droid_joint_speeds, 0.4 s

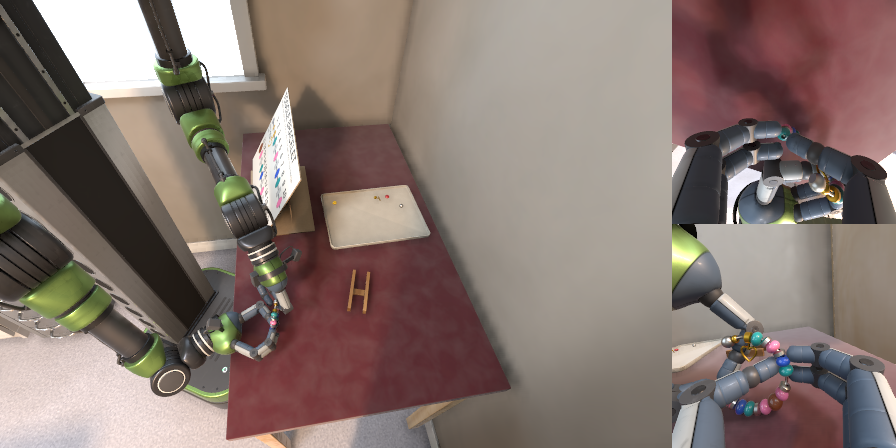R joints 10 -2 34 108 -86 -62, 432 -100 59, 92 38 11, 39 -92 -4, 6, tips 0 -12 130, 12 11 130, -12 11 131. L joints -39 -10 91 -6 -32 -164, 396 -43 41, 8 -17 -98, 87 -48 16, 3, tips 0 11 129, 12 -11 132, -12 -8 130. Torso joints 755. Base. Camera 625 -303 732, -20 61 -77, 94 35 2

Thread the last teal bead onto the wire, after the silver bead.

[0.01, -0.10, 0.22, -0.09, 0.14, 0.21, 1.00, 0.000, 0.001, -0.002, 0.000, 0.003, 0.000, 0.000, -0.004, -0.005, -0.07, -0.02, -0.05, -0.28, 0.09, 0.29, 1.00, 0.000, 0.000, 0.000, 0.000, 0.000, 0.000, 0.000, 0.000, 0.000, 0.000, 0.000, 0.000, 0.000]
